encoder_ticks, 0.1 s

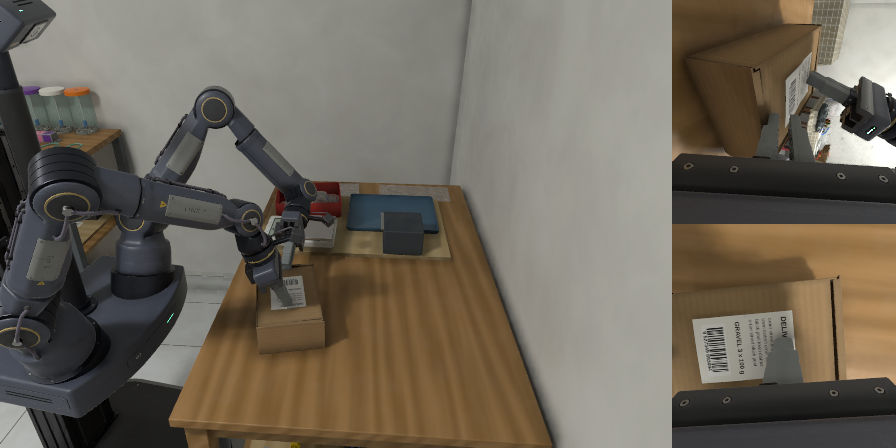R joints -25 37 11 95 -39 45 37, 499 27 88, 32 13 -94, 35 -94 0, 0. L joints 4 33 -23 102 57 77 -50, 458 159 92, 9 -91 -41, 3 -41 91, 11. Torso joints 368. Base. Camera 791 -771 741, -19 85 -48, 98 22 0
1761,2472,2169,3129,1601,2563,2467,0,2089,2420,1789,3208,2701,2929,1480,11,368,0,0,2048

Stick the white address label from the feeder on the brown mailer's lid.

1756,2477,2166,3128,1600,2566,2472,0,2090,2422,1786,3207,2694,2925,1482,12,367,0,0,2048
